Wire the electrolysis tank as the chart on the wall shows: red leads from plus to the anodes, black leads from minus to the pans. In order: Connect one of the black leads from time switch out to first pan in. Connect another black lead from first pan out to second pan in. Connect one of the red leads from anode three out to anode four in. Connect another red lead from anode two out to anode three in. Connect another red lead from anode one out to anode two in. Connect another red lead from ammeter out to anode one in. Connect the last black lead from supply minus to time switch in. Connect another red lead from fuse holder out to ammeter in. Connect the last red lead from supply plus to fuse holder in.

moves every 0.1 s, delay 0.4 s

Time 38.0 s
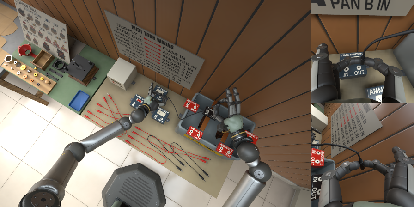C574 R570696308466516593540413529005t500486628i523578645m500509632r477578645e565716181 L507775344558544568577499436006t500514629i523413641m500490630r477413641e400731253

L496509503m500527478
R499498499 L498507501t500481486m500528477
L499504499
hold
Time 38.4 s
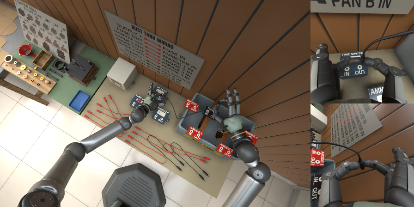C574 R570696308467516593540413529005t500486628i523578645m500509632r477578645e565716181 L507777345557546568577500436006t500514629i523413641m500490630r477413641e401731254

L499499499t500481486m500529477
hold
hold
hold
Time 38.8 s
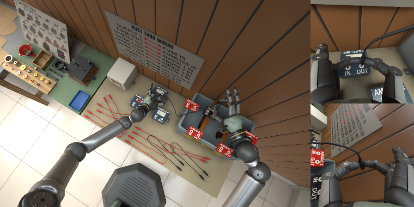C574 R570696308467516593540413529005t500486628i523578645m500509632r477578645e565716181 L506780345557546568577500436006t500513629i523413641m500490631r477413641e402731253

L499499500
L498499500
hold
hold
